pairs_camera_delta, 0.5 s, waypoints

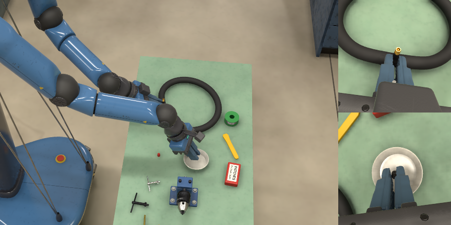R 85 142 1889, 44 59 68, -30 81 -51, 9. L -38 -30 2039, 74 30 60, 18 77 -62, 8. Base. Camera 1599, 2 -63 -78

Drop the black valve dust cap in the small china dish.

R: position x=-1 y=+8 z=+11 grip=+11 | L: position x=+0 y=+0 z=+0 rotation rx=-0.1 ry=+0.0 rz=+0.0 grip=-8 | base forward=+0 left=+0 turn_left=+0.0
